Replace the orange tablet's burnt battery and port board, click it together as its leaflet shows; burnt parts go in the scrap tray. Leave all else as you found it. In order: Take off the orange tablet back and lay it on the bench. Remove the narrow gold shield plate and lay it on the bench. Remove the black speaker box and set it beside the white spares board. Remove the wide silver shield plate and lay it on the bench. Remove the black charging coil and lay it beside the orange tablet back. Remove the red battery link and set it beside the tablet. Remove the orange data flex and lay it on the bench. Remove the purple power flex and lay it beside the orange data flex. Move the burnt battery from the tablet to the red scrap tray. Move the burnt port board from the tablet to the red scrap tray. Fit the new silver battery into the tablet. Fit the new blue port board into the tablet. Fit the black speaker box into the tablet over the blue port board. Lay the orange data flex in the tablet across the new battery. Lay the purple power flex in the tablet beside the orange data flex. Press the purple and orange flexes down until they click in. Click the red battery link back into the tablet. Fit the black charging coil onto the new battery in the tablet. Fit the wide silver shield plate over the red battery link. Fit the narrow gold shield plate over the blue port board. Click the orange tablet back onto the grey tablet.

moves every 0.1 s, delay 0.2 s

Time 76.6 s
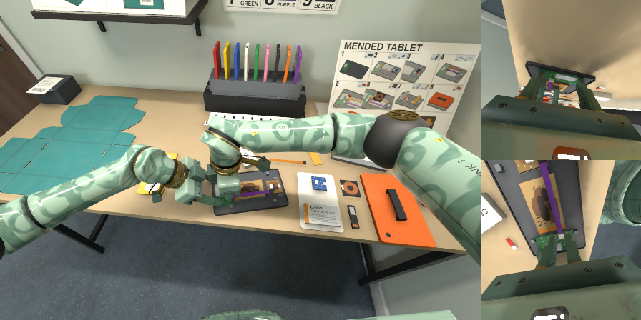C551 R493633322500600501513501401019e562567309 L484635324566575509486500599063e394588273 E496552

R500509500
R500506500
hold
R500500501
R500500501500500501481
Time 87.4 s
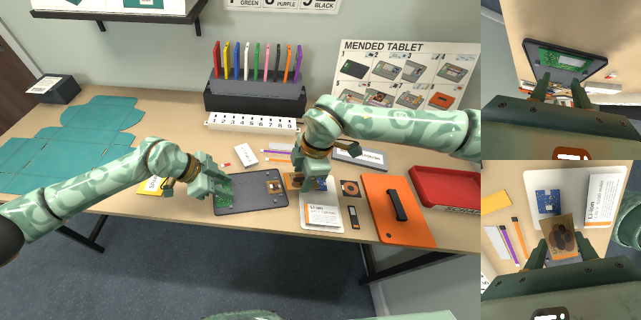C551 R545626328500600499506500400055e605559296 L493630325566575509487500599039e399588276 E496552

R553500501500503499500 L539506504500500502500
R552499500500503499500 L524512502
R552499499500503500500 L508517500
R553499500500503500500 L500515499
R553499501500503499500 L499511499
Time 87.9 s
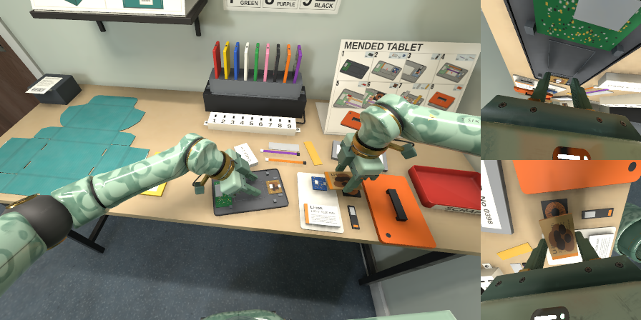C552 R573626327499600499500499400055e621555280 L510634327564576508487500599039e414589284 E496552

R553499500500503499500 L500508500
R553500500500503499500 L500511500
R553500500500503500500
R553500501500503500500
R554499502500503500500
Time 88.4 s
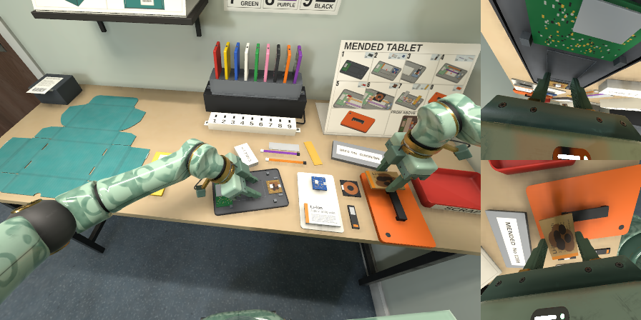C551 R605626327499600500494500400055e631551265 L511636328565575509487500599039e416591284 E496552

R553499501500503499500
R553500501500503499500
R552500501500503499500
R551500501500503500500e500497501 L500511500
R548499501500503500500
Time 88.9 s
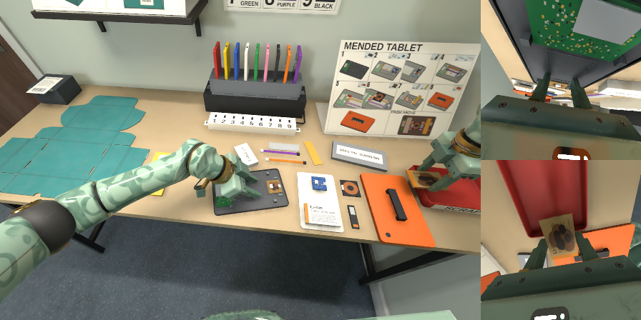C551 R631626327499600500489500401055e633550260 L511636328565575509487500599039e416591284 E496552

R537499501500502499500
R524500501
R511500501500501499500
R503500501
hold
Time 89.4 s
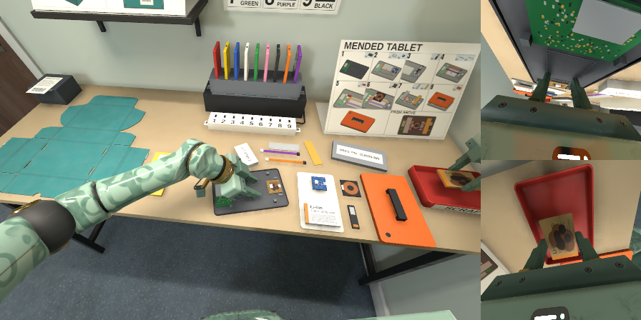C551 R651625327499600500486500401055e632549262 L511636328565575509487500599039e415591283 E496552

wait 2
R492509500
R485518500500501500500
R488525500
R494527500
R498522501
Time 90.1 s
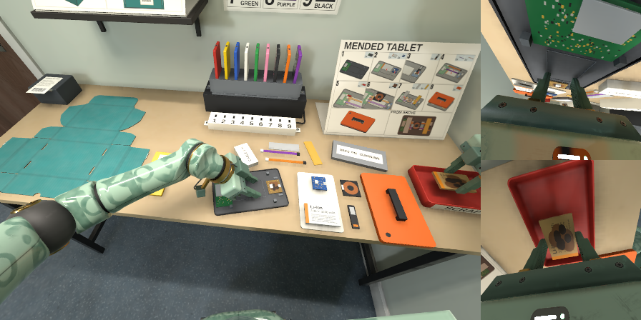C551 R647630327500600500484500401055e632551262 L511636328565575509487500599039e416591284 E496552

R499514501
R500506501
hold
hold
hold
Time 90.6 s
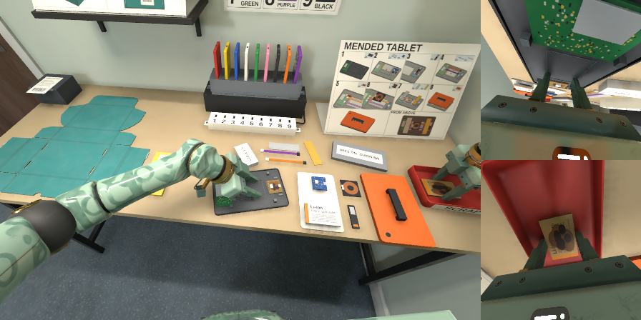C551 R646637327500600500484500401055e631553264 L511636328566575509487500599039e416592284 E496552

hold
R500504500
R500502501500500500513
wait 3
R501498500
R500489500
R496479501500499500460
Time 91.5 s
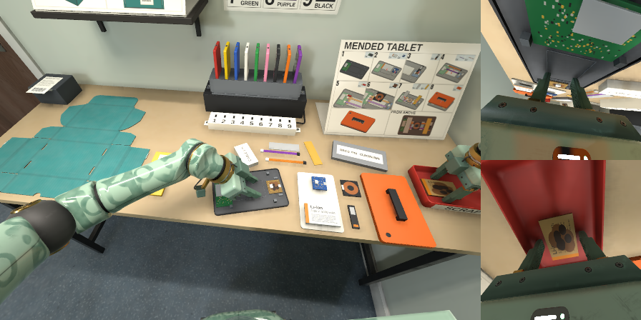C551 R646637327500600500484500401068e631553264 L511636328565575509487500599039e416591283 E496552

R481478502500498500460
R464484502499498500463
R454492502499497500500
R449497502500496500500
R448500502500497501500
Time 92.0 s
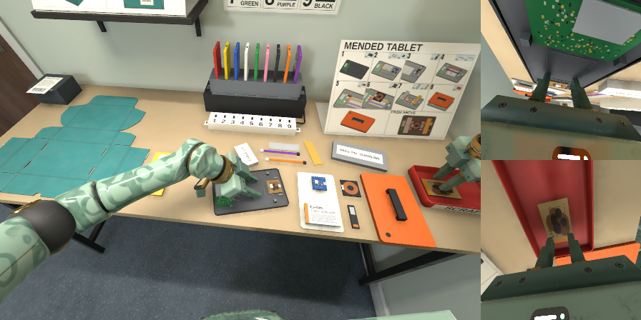C551 R635628327500600500487500401022e633550260 L511636328565575509487500599039e416592284 E496552

R448501502500497501500
R448501502499496501500e494501514
R448501502499496500500
R448500502500496500500
R448501501500497501500
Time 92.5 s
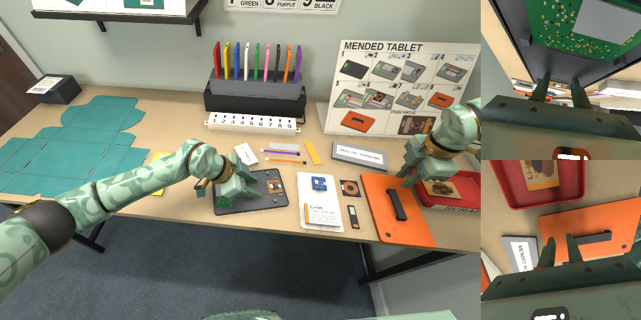C551 R610628328500600500493500400022e631551264 L511636328565575509487500599039e416592284 E496552

R448501502500497501500
R448501501500496501500
R448500502500496501500
R448500502500497500500e479504529
R448500502500497500500
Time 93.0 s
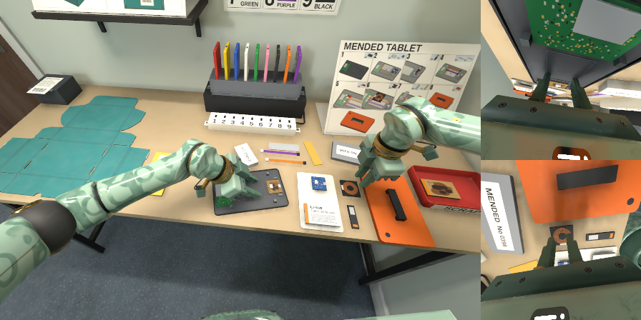C551 R579628329500600500500500400022e623555278 L511637328565575509487500599039e416592283 E496552

R449500501499496501500
R448500501499496501500
R448501501500496500500
R448500502500496500500
R448500501500497501500
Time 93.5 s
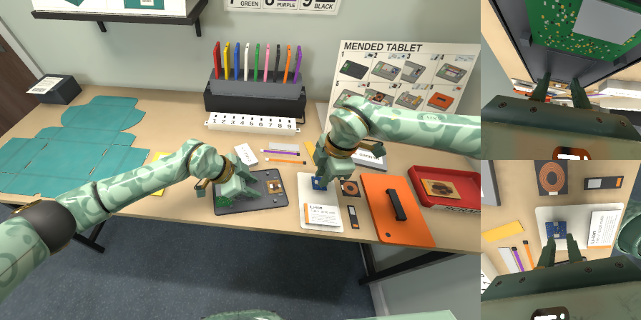C551 R554628329500600499506499400022e612558291 L511636328565575509487500599039e416592284 E496552

R450501501500497501500
R455503501500497501500
R470509501
R487514501500499500500
R497510501
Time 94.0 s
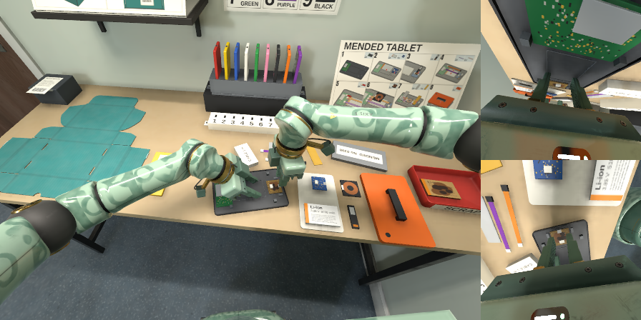C551 R527629330500600499512499401022e592561304 L511636328565575509487500599039e416592283 E496552

hold
hold
hold
hold
R501507500
R501513500501500501500
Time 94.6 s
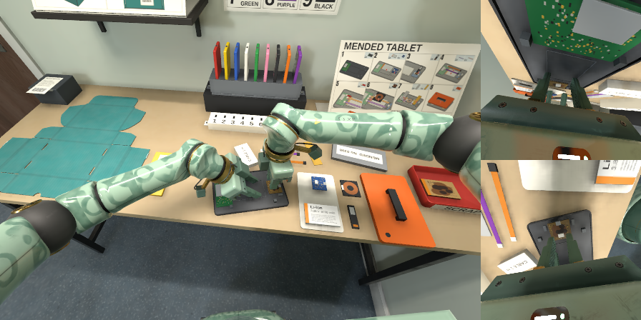C551 R523632330500600500513500401022e588564305 L511636328565575509487500599039e416592283 E496552

R500513501
R500510501500500500500
hold
hold
R500502501500500500478
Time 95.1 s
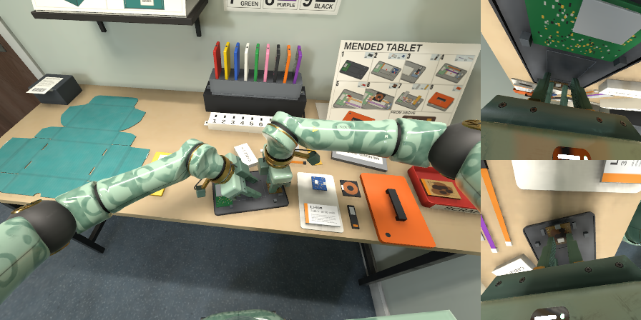C551 R523637330500600500513500401022e588567304 L511636328565575509487500599039e416592283 E496552

hold
R500502501
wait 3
R500500501
R500499501
R500496501
R500494501
R501493501
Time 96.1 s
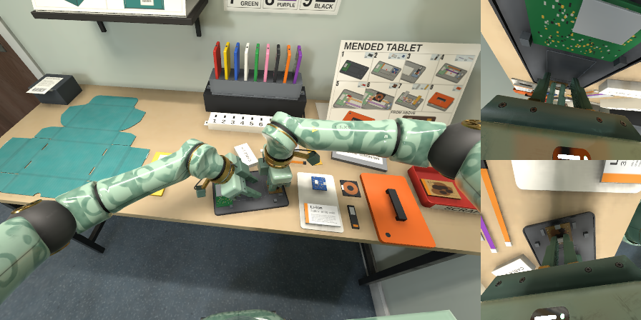C551 R523637330500600500513500401011e588566304 L511636328565575509487500599039e416592283 E496552

R501492501
R500490501
R500490500
R500494500
R501498501
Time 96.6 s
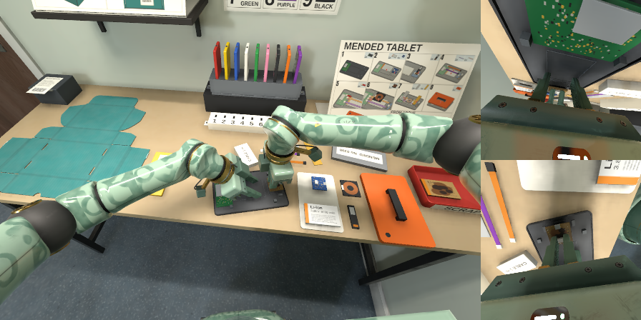C551 R523632330500600500513500401011e589564304 L511636328565575509487500599039e416592283 E496552

hold
hold
R507493501500496500500 L500505500500500501500
R517486500500490500500 L500498500500500500500
R533489500500481500500e528482491 L498488500
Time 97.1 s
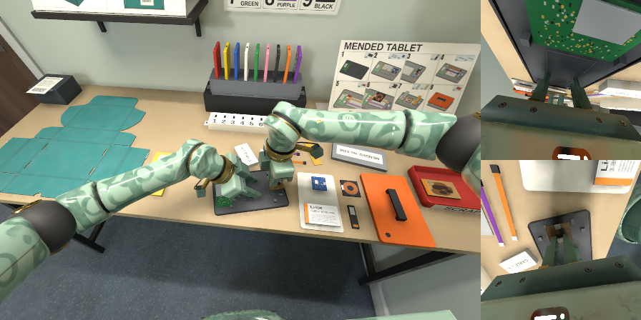C551 R523631330500600500513500401011e589563304 L511636328565575509487500599039e416592283 E496552

R547496499500472500500 L494479499500500501500
R553499498500468500500 L479481498499500507500
R554500498500468499500 L465489498498500514500
R554500498500468499500 L456494498498500517500
R554499498499468499500 L452496497498500518500
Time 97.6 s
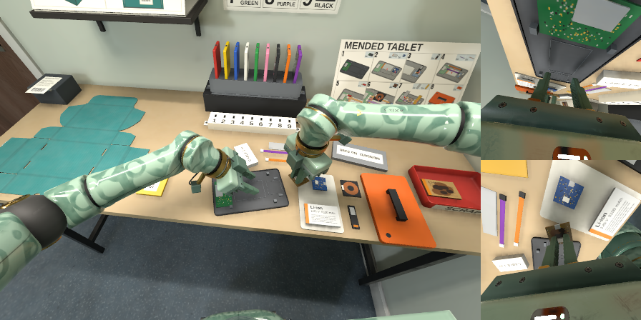C551 R545627329499600501556501417011e608554294 L504629327560579508487500599039e409585285 E496552

R555499498500467499500 L451496497497500518500
R555499498500467499500 L451496497497501518500
R555499499500468499500 L451495497497501519500
R555500499500468499500 L450495497497500519500e485470504
R554499498500467499500 L450495497497500518500
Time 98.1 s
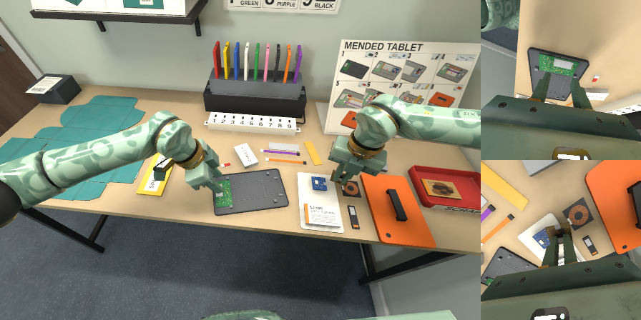C552 R574626328499600500593501464011e624548278 L479627326532595505487499599039e399571288 E496552

R554499498500467499500 L453495497497500517500
R554499498500467499500 L463496497497500514500
R554499498500467500500 L474497498498500510500
R555499498500467500500 L486498499499500506500
R554499498500468499500
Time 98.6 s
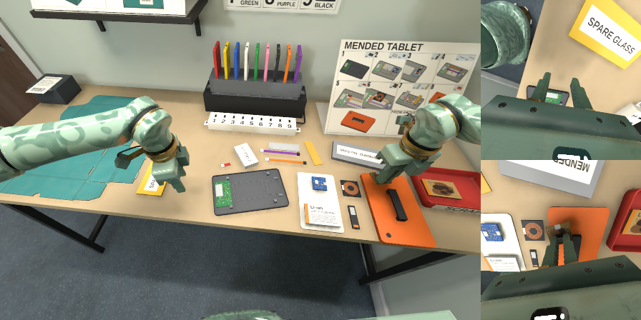C551 R604626327499600500597501524011e632546264 L456624324504600501487500599039e393560288 E496552

R554499498500468499500
R554499498499467499500
R554499498500467499500
R553499498500467499500e500497501
R552499498500468500500
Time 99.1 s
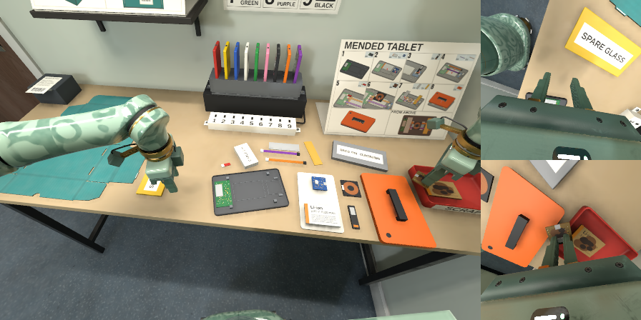C552 R633626326499600500566501575011e634546258 L454624324500600500487500599039e393559288 E496552

R548498499500470500500
R538500499500476499500
R525500499500484499500
R512499500500492499500
R503499500
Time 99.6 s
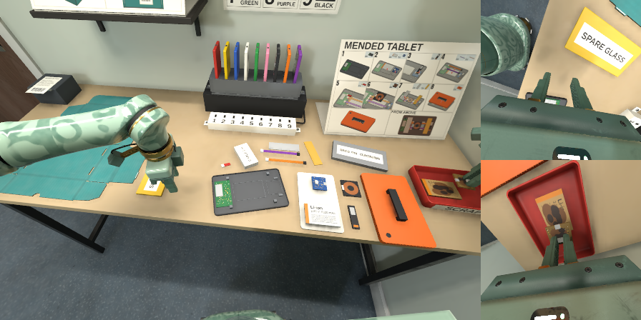C552 R658625325499600500521500598011e632546263 L454624324500600500487500599039e393559288 E496552

hold
hold
hold
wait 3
R500499498
hold
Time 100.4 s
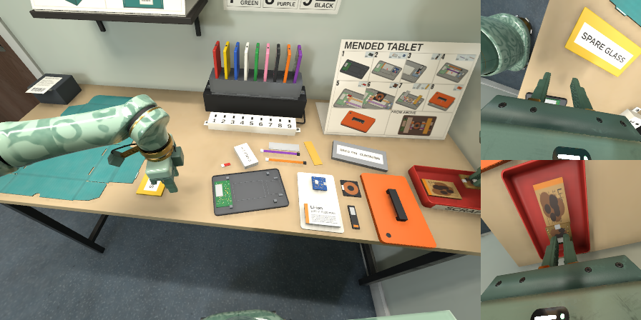C552 R659625325500600500517500599011e632546263 L454624324500600500487500599039e393559288 E496552

hold
R499500500
R501500500
R508502498
R514506495
R515516495
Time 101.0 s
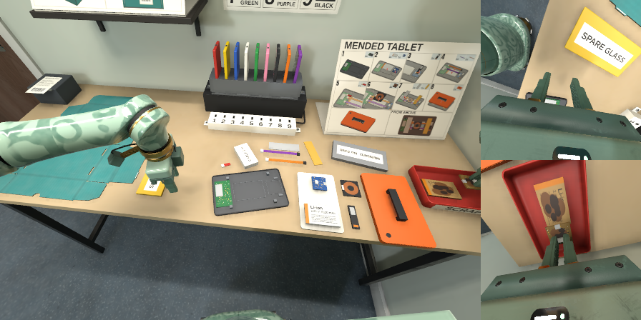C552 R660625324500600500517500599011e632546263 L454624324500600500487500599039e393559288 E496552

R512524496
R507523498
R503517499
R500512499
R500509499500501500500
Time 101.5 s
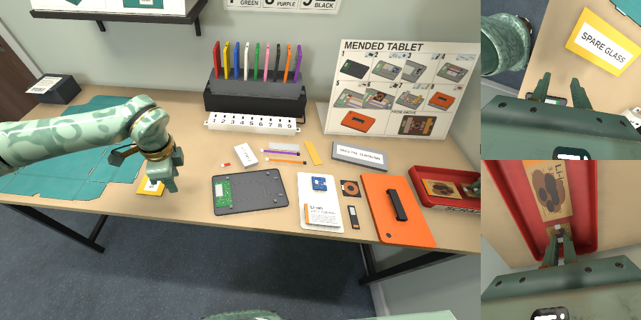C552 R666635322500600500517500599011e629552268 L454624324500600500487500599039e393559288 E496552

hold
hold
hold
hold
hold
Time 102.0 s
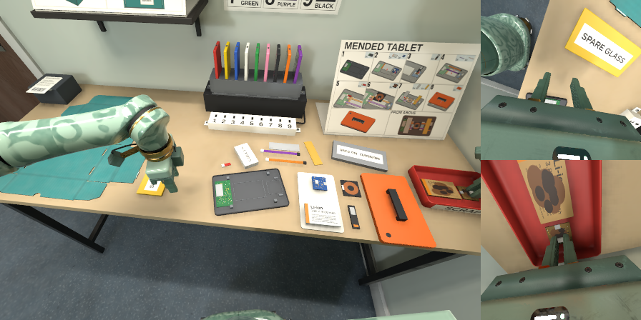C551 R667637323500600500518500598011e629553269 L454624324501600500487500599039e394559288 E496552

R500504500
R500502500500500500511
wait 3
R499500499
R499490499 L500500500
R497479499500501500540
